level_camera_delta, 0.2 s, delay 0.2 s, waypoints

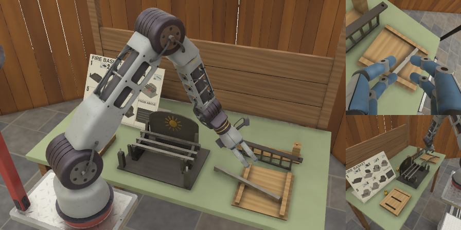R 246 911 954, 60 77 -21, 10 -33 -94, 24, tips 19 -20 147, 18 20 147, -18 20 147, -18 -20 147. Base. Camera 1057, -2 59 81, 100 4 0

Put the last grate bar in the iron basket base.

R508511491489436517500t500500500i500500500m500500500r500500500 B500501500
